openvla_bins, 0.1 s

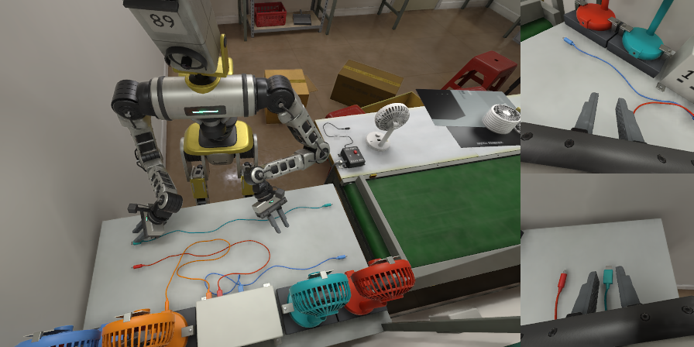R -439 221 841, -71 61 36, -41 -77 50, 27. L 76 190 835, 46 87 17, -80 49 -35, 27. Base. Camera 885, 2 -55 -83

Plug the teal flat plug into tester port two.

127 130 129 128 128 128 61 128 128 128 128 128 128 63 128 128 128
